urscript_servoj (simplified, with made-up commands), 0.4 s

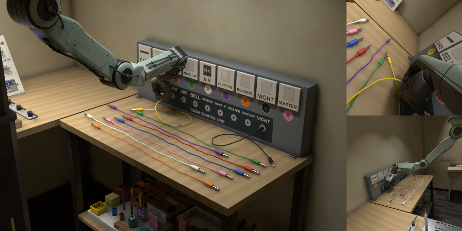R joints -11 42 51 35 -76 -83, 743 240 860, 18 -1 -98, 6 100 0, 0, tips 22 46 129, 25 65 131, 8 53 80, -14 50 71. Torso joints 666. Camera -502 -1263 1620, 60 70 -39, 76 -66 0
servoj([-0.1840, 0.7389, 0.8923, 0.6031, -1.3323, -1.4442])
rq_move(255)
set_thumb([0.022, 0.046, 0.129])
set_index([0.025, 0.065, 0.131])
set_middle([0.008, 0.053, 0.080])
set_ring([-0.014, 0.050, 0.071])
set_torso([0.666])

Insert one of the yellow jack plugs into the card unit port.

servoj([-0.1818, 0.7179, 0.9108, 0.6291, -1.2578, -1.6170])
set_thumb([0.023, 0.051, 0.127])
set_index([0.026, 0.061, 0.129])
set_middle([0.008, 0.053, 0.082])
set_ring([-0.014, 0.050, 0.072])
